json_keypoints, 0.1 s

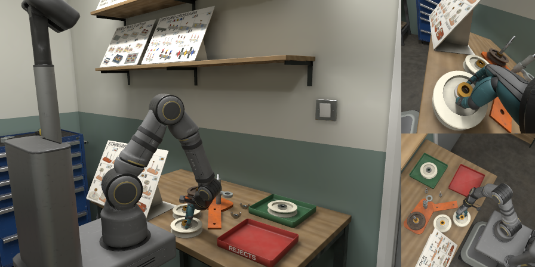R 344 33 30, -25 24 -94, 65 76 2, 20, tips 13 15 104, 12 59 105, 5 38 53. Base. Camera -411 -765 574, 71 68 -18, 68 -73 -2
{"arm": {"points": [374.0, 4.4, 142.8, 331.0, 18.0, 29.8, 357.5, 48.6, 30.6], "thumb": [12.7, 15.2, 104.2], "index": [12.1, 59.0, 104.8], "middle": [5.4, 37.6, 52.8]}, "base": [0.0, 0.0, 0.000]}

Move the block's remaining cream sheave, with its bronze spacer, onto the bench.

{"arm": {"points": [373.5, 3.6, 142.5, 331.3, 18.0, 29.5, 356.6, 47.2, 30.4], "thumb": [12.2, 14.7, 104.2], "index": [12.1, 59.1, 104.8], "middle": [5.4, 37.7, 52.7]}, "base": [0.2, -0.1, 0.000]}
